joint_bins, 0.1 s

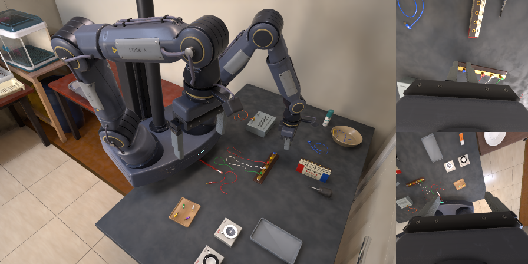R joints -37 15 -12 70 -15 103 22, 415 -150 486, 0 0 -100, 0 -100 0, 110. L joints -16 36 -56 118 29 23 -34, 376 384 99, 10 8 -99, 36 -93 -4, 18. Torso joints 585. Base. Camera 723 -421 882, -56 48 -67, 64 77 1

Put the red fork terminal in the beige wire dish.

128 128 128 128 128 128 128 255 118 129 128 135 126 130 133 43 128 128 128 128
